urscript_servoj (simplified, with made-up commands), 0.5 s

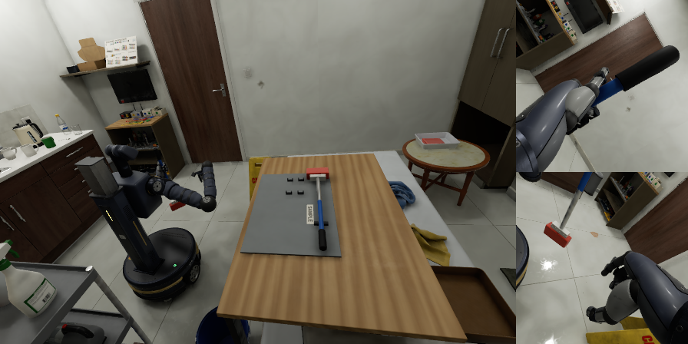R joints -39 73 52 131 108 -69 -29, 355 -310 668, 6 9 -99, 55 83 10, 41, tips 15 8 124, 15 85 125, 7 43 74, -10 40 66, -21 39 60. L joints 26 8 -73 137 108 87 -36, 405 -14 805, 78 -56 28, -56 -82 -11, 0, tips 64 -97 78, 22 -39 61, 6 -39 52, -12 -37 47, -28 -35 52. Torso joints 331. Base. Camera -880 -1259 1583, 79 33 -51, 30 -94 -14
right: servoj([-0.6790, 1.2788, 0.9000, 2.2830, 1.8786, -1.2039, -0.5058])
right: rq_move(145)
right: set_thumb([0.015, 0.008, 0.124])
right: set_index([0.015, 0.085, 0.125])
right: set_middle([0.007, 0.043, 0.074])
right: set_ring([-0.010, 0.040, 0.066])
right: set_little([-0.021, 0.039, 0.060])
left: servoj([0.4527, 0.1482, -1.2806, 2.3865, 1.8794, 1.5128, -0.6311])
left: rq_move(255)
left: set_thumb([0.064, -0.097, 0.078])
left: set_index([0.022, -0.039, 0.061])
left: set_middle([0.006, -0.039, 0.052])
left: set_ring([-0.012, -0.037, 0.047])
left: set_little([-0.028, -0.035, 0.052])
set_torso([0.331])
set_base([0.000, 0.000, 0.0000])

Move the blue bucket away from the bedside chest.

right: servoj([-0.6790, 1.2774, 0.9010, 2.2838, 1.8784, -1.2048, -0.5058])
right: rq_move(144)
right: set_middle([0.007, 0.044, 0.073])
right: set_ring([-0.010, 0.041, 0.066])
right: set_little([-0.021, 0.039, 0.059])
left: servoj([0.4530, 0.1463, -1.2801, 2.3887, 1.8818, 1.5144, -0.6377])
left: set_thumb([0.064, -0.096, 0.080])
left: set_index([0.022, -0.041, 0.058])
left: set_middle([0.005, -0.044, 0.053])
left: set_ring([-0.013, -0.041, 0.046])
left: set_little([-0.028, -0.037, 0.050])
set_base([0.002, 0.000, -0.0136])
